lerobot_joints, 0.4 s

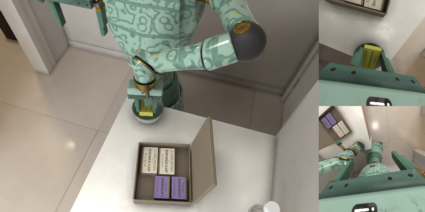R joints 136 19 -96 90 -94 120 -150, 408 -53 429, 0 0 -100, 0 -100 0, 110. L joints 107 25 -120 118 103 -76 129, 391 100 95, 8 2 -100, 24 -97 0, 47. Torso joints 352. Camera 875 306 862, -54 -18 -82, -31 95 0
{"right_j1.pos": 135.7, "right_j2.pos": 18.7, "right_j3.pos": -95.8, "right_j4.pos": 89.7, "right_j5.pos": -93.8, "right_j6.pos": 120.4, "right_j7.pos": -149.6, "right_grip.pos": 100, "left_j1.pos": 107.4, "left_j2.pos": 25.4, "left_j3.pos": -120.0, "left_j4.pos": 118.5, "left_j5.pos": 103.2, "left_j6.pos": -76.0, "left_j7.pos": 128.9, "left_grip.pos": 43, "t1.pos": 352.2}

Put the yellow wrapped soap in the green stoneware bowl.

{"right_j1.pos": 135.7, "right_j2.pos": 18.8, "right_j3.pos": -95.7, "right_j4.pos": 89.8, "right_j5.pos": -93.8, "right_j6.pos": 120.4, "right_j7.pos": -149.6, "right_grip.pos": 100, "left_j1.pos": 107.2, "left_j2.pos": 25.0, "left_j3.pos": -119.9, "left_j4.pos": 119.5, "left_j5.pos": 103.9, "left_j6.pos": -75.6, "left_j7.pos": 129.7, "left_grip.pos": 25, "t1.pos": 352.2}
